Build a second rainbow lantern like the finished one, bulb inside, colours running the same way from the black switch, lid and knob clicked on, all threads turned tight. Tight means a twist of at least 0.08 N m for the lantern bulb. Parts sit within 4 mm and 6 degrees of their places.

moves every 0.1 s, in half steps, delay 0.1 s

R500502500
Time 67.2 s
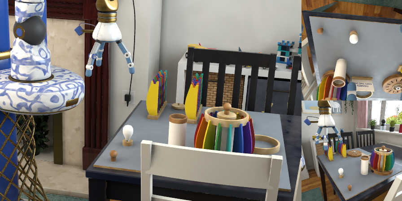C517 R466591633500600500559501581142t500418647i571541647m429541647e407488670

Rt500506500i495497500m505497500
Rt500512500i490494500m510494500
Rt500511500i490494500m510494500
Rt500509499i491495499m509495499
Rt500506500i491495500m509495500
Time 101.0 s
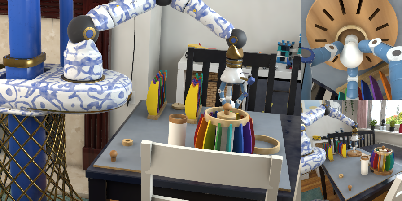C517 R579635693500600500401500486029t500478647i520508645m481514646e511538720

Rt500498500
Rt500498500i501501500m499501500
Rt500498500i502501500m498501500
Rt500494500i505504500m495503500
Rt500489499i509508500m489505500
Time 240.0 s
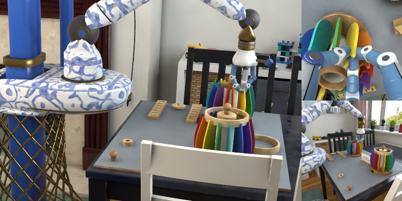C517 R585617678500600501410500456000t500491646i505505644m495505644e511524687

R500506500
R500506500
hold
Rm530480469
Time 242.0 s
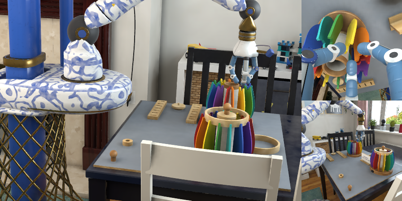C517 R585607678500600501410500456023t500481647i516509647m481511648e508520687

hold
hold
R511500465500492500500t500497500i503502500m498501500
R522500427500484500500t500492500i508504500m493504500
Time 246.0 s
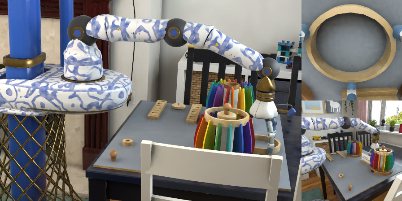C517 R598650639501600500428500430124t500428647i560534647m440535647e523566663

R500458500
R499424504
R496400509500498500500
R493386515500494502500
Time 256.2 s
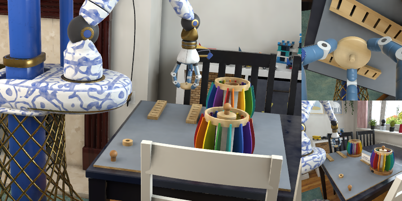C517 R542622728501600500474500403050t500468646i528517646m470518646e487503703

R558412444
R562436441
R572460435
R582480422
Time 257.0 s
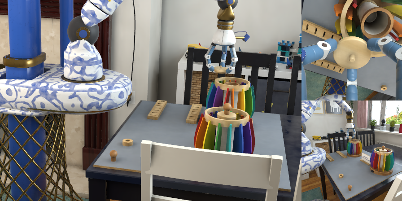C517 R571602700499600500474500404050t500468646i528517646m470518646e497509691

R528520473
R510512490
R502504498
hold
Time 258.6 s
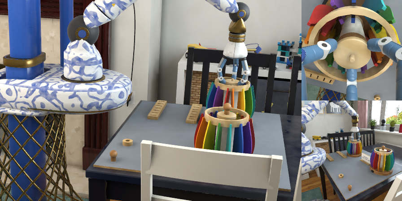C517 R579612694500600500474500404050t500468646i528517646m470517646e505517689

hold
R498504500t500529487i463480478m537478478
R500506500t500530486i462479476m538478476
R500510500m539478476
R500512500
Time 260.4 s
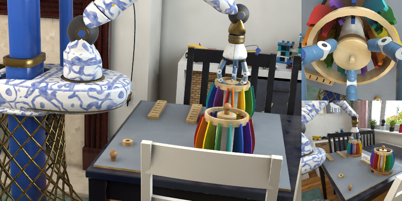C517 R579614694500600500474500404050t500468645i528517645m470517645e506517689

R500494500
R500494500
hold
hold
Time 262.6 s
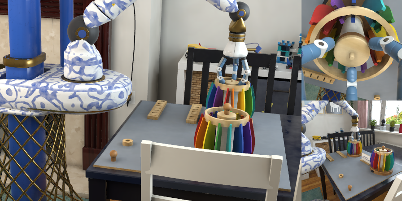C517 R579610694500600500474500404059t500463646i531519646m467519646e504515689

R500484498
Rt500499501
hold
Ri501500500
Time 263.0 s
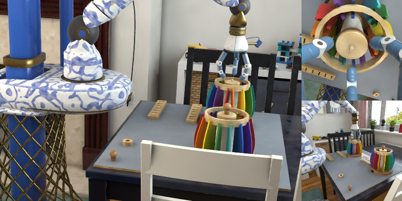C517 R579606694500600500474500404061t500461646i533520646m467519646e504515689

R496500499t500502500i498499500m502499500
R486490489t500508500i493496501m507496501
R471480472t500503500i497498500m503498500
R445482447t500514496i484490495m517490495
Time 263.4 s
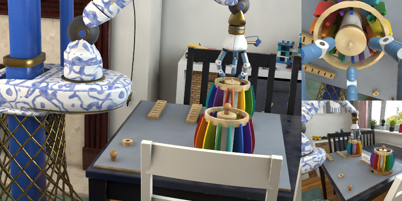C517 R577605692500600500474500404053t500466647i530518647m470517647e502513688

R423490426t500504500i497498500m503498500
R411502415500498500500t500503501i498499501m502499501
R409512415t500507498i491495497m509495497
R409524415t500500501i501500501m499500501
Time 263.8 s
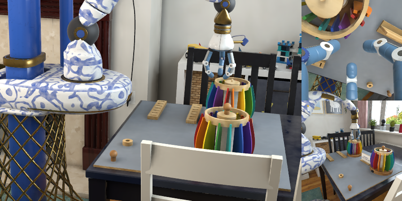C517 R561603676501600500474501403039t500472646i524514646m476514646e491503683

R411532415i502501501m498501501
R412536416
R412538418t500499500
R412540418498500502500
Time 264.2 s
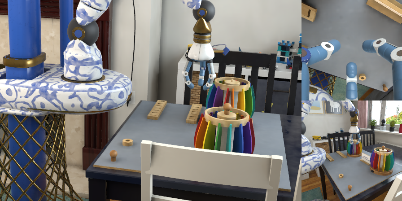C517 R542609659501600501475501403038t500472647i523513646m477513646e481498677

R414540418
R414540416
R412542416e478498457
R412542416500498502500
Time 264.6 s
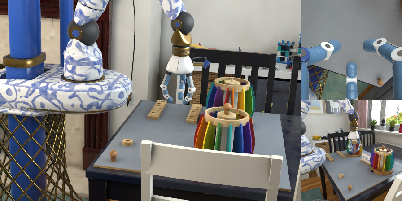C517 R521619639500600500475500403039t500472646i524514646m476513646e475496667

R412540418
R412540418
R412540418498500500500
R414540418
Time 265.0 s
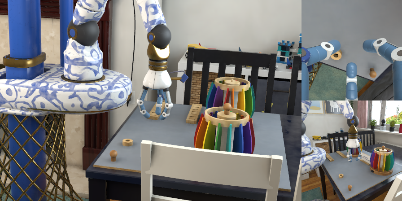C517 R505626624500600501476501403039t500472646i524514646m476513646e473497659

R412540418
R414540418
R418540421
R429534433
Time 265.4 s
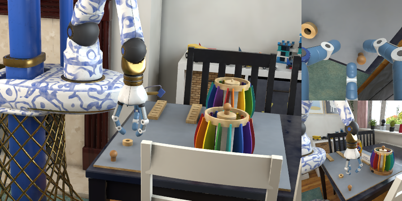C517 R487634607500600501476501403039t500472646i524514646m476513646e469502646

R446526451
R471514472
hold
hold
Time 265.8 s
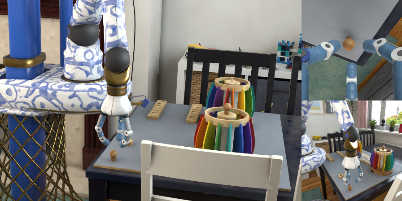C517 R477638598500600501476501403039t500472646i524514646m476513646e464506636

hold
hold
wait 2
R502502500
hold
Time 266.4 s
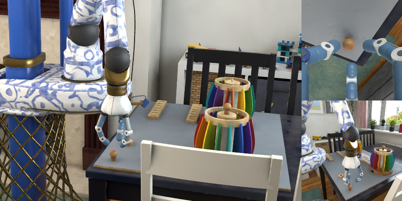C517 R478638598500600500476500403039t500472646i524514646m476513646e464506636

hold
hold
R493522503
R488542508
R489552506
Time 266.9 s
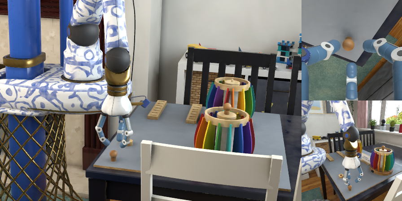C517 R477639598500600500476500403039t500472646i524514646m476513646e465507636

R495548503
R500530502
hold
hold
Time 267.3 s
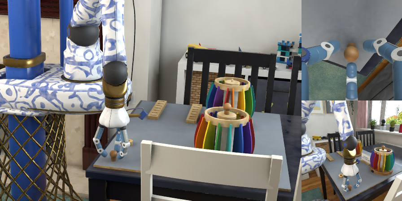C517 R476648599500600500476500403039t500472646i524514646m476513646e466512630

R500502500
Rt500502500i498499500m502499500
Rt500505500i496498500m504498500
Rm504498500
Rt500505500i496498500m504498500
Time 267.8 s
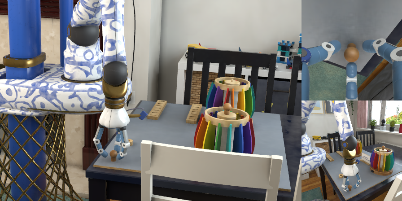C517 R476648599500600500476500403035t500474646i522513646m478513646e466512630

Rt500505500i496498500m504498500
Rt500505500i496498500m504498500
Rt500505500i496497500m504498500
Rt500505500i496497500m504498500
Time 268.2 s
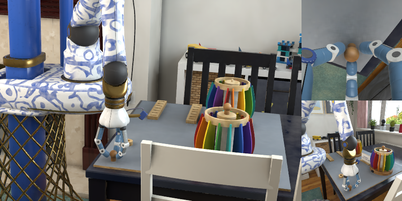C517 R476648599500600500476500403023t500482647i517510647m483510647e466512630

Rt500501500i499499500m501499500
Rt500505497i493496496m507495496
Rt500510494i486492492m514492492
Rt500514492i482490489m518490489
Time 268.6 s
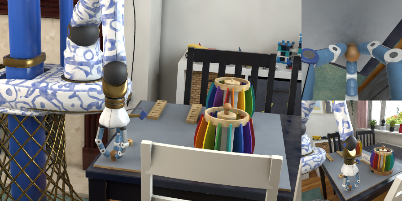C517 R476648599500600500476500403020t500483646i516509646m484509646e466512630

R500496500t500513493i483491490m517491490
R504470503
R514442513
R541432539
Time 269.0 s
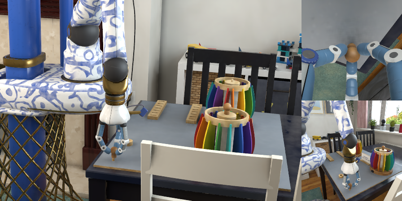C517 R477644599500600500476500403018t500484645i515509646m485509646e466510632

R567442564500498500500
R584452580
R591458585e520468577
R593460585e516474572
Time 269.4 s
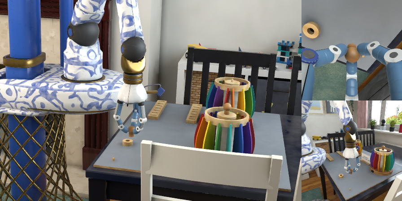C517 R494630615500600499476499403018t500484645i515509646m485509646e470499652

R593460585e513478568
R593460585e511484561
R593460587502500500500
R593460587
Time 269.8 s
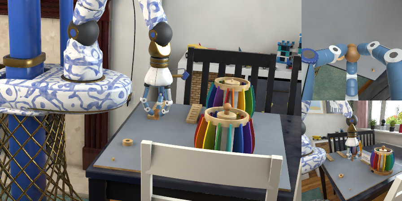C517 R511622631500600499476499403018t500484645i515509646m485509646e473496662

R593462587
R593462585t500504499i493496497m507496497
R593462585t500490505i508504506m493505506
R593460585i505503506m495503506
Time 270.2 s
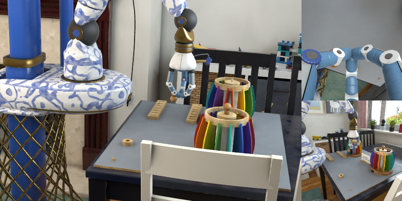C517 R531614649500600499476499403000t500492642i506503642m494503642e476496672

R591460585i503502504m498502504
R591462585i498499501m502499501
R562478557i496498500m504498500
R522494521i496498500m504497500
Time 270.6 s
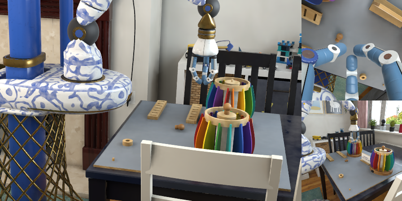C517 R550605667500600499476499403010t500482646i510505647m491505647e482498678

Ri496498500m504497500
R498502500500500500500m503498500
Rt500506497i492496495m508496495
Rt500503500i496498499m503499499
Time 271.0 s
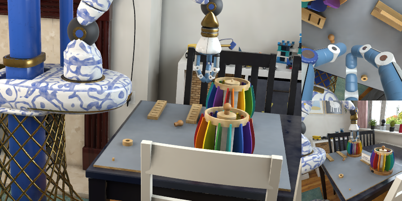C517 R551605668500600499476499403005t500482646i507503647m493503647e484499679

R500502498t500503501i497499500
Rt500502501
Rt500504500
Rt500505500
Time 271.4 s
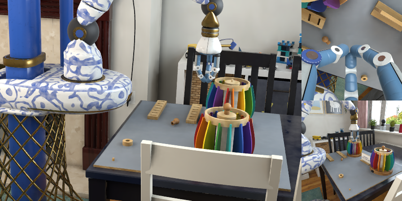C517 R551605668500600499476499403002t500487646i506502648m493502648e484499679

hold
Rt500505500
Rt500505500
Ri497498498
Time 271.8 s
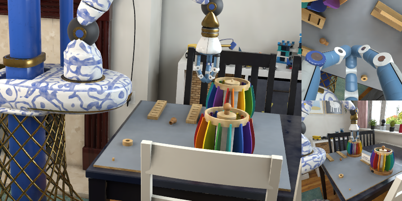C517 R551605668500600499476499403000t500491647i506503648m493503648e484499679

R498498502t500502498i495497497m506497497
R495482505500502500500t500497499i500500498m501500498
R488474512498506500500t500488499i509505499m491505499
R470500531496516499500t500484500i515509499m485509499
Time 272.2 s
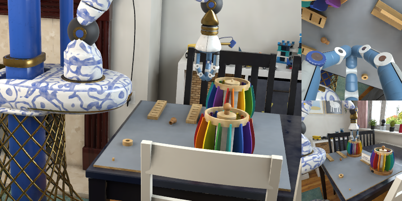C517 R551602669500600499475499403001t500490647i507504647m493504647e483498680

R450540549492526500500t500486500i515509500m486509500
R437572563490534498500
R432588568490538498500
R432596566490536498500m498501500
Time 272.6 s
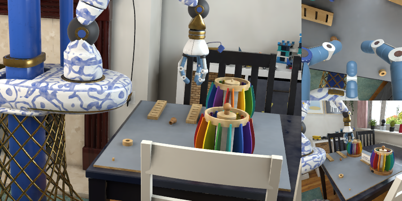C517 R540611679500600493456494410034t500474647i522513647m479512647e479496685

R437598563490534498500
R450584547493526497500
R465572532496518497500
R483564513
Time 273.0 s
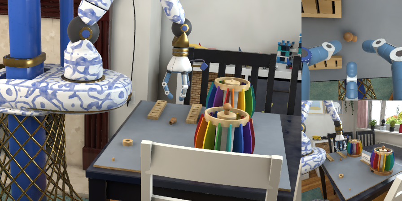C517 R528630691500599487438490422036t500474647i523513647m478513647e484499696

R494558499
R499536496
hold
hold
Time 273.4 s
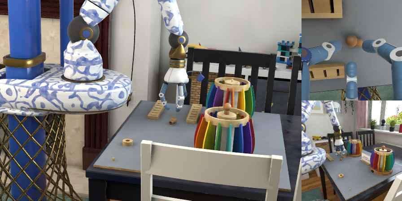C517 R527639691500599487436490424036t500474647i523513647m478513647e491505700

hold
R498520498500488500500
R496538497500478502500
R497544495500480502500
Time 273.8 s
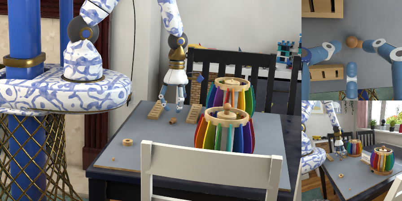C517 R526643691500599487443490419036t500474647i523513647m478513647e494507700

R497540495500488502500
R499536496
R501532496
R500522498
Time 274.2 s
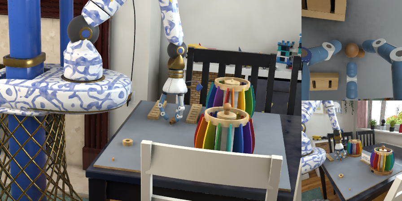C517 R526649690500599487447489416036t500474647i523513647m478513647e498511701

hold
hold
Rt500502500i497498500m503498500
Rt500505500i495497500m504497500
Rm504497500
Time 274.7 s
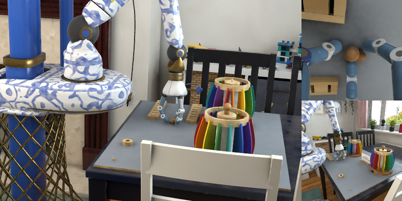C517 R526651690500599487447489416035t500474646i522513647m478513647e500513701

Rt500505500i495497500m505497500
Rt500505500i495497500m505498500
Rt500505500i495497500m505498500
Rt500501500i498499499m501500499
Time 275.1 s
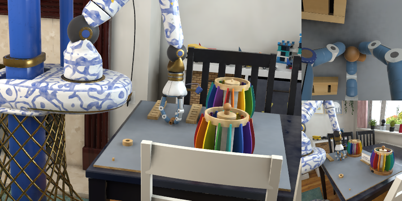C517 R526651690500599487447489416022t500481647i517510647m483509647e500513701

Rt500504498i493496496m507496496
Rt500509495i486492492m513492493
Rt500513494i483490490m517490491
R500498500t500512494m516491491
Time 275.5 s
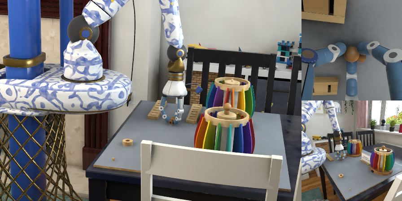C517 R526651690500599487447489416019t500482646i515509646m485508646e500513701

R500482502
R499464504
R499454506
R501450506
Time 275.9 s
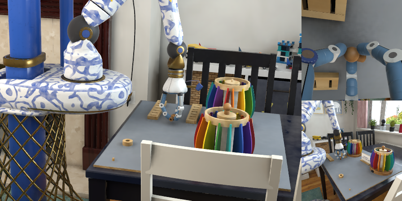C517 R526647690500599487447489416018t500483646i515509646m485508646e497510701

R499450506e456462483
R499452506e457466481
R499454506
R501458506
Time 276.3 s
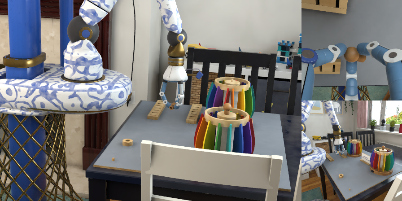C517 R526636692501599487447489416018t500483646i515508646m485508646e488503698

R499476504
R500494502
hold
hold
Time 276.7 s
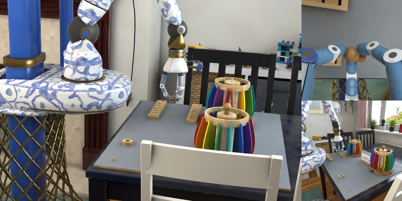C517 R526630693500599487447489416018t500483646i515508646m485508646e483499697

hold
hold
hold
R498502498
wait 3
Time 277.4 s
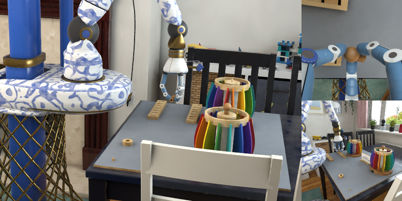C517 R526630693500599487447489416018t500483646i515508646m485508646e483499697

R499484496506496499500
R498468489513494496500
R494478476525490495500
R492502468534486492500
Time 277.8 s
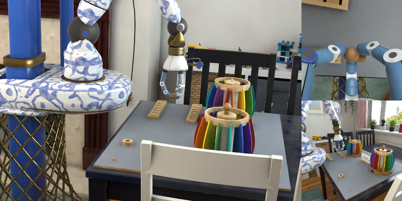C517 R525627692502600491449493414018t500483646i515508646m485508646e480497693

R491520462539484489500
R489526461541484488500
R491530462541484488500
R493530462542486486500
